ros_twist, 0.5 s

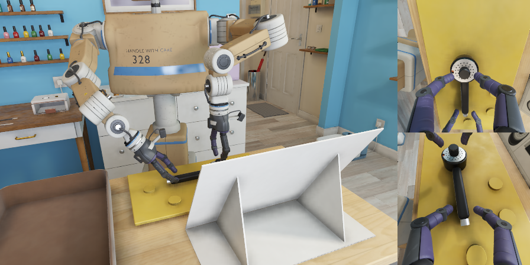R 438 62 45, -7 64 -76, 99 11 0, 40, tips 0 -29 146, 0 27 147. L 388 210 79, 0 0 -100, 95 32 0, 38, tips 0 28 146, 0 -27 146. Base. Camera 1210 140 501, -92 1 -38, 2 100 -4

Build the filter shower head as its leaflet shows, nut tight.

right_twist: {linear: {x: -0.061, y: -0.051, z: 0.133}, angular: {x: 0.00, y: 0.00, z: 0.00}}
right_gripper: {position: 0.043}
right_thumb: {thumb_x: 0.000, thumb_y: 0.000, thumb_z: 0.000}
right_index: {index_x: 0.000, index_y: 0.000, index_z: 0.000}
left_twist: {linear: {x: -0.108, y: 0.020, z: 0.106}, angular: {x: 0.00, y: 0.00, z: 0.00}}
left_gripper: {position: 0.042}
left_thumb: {thumb_x: 0.000, thumb_y: 0.000, thumb_z: 0.000}
left_index: {index_x: 0.000, index_y: 0.000, index_z: 0.000}
cmd_vel: {linear: {x: 0.000, y: 0.000}, angular: {z: 0.000}}
